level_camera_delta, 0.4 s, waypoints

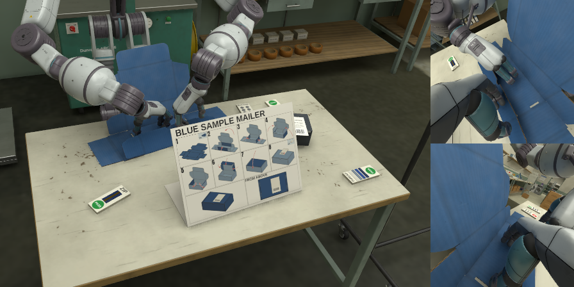R -165 994 1305, -10 98 17, 75 -4 66, 84, tips 22 6 153, 30 110 155, 6 110 155. L -6 947 1316, 31 91 27, 80 -40 45, 42, tips 22 -25 153, 29 -88 155, 6 -87 154. Base. Camera 1019, 5 62 78, 100 -8 0

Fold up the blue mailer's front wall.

R500514500501500501501t493502500i500500500m498504502 L501503494494501503466t502472494i500515496m500507498 B500500500
